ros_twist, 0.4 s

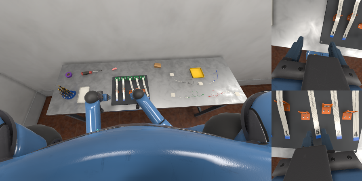R 440 -20 55, 37 8 -92, 22 -98 0, 25. L 398 220 141, 36 0 -93, 0 -100 0, 70. Camera 92 -4 864, 44 -3 -90, -6 -100 0

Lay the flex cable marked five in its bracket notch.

right_twist: {linear: {x: 0.018, y: 0.001, z: -0.028}, angular: {x: 0.00, y: 0.00, z: 0.00}}
right_gripper: {position: 0.025}
left_twist: {linear: {x: 0.000, y: 0.000, z: 0.000}, angular: {x: 0.00, y: 0.00, z: 0.00}}
left_gripper: {position: 0.070}
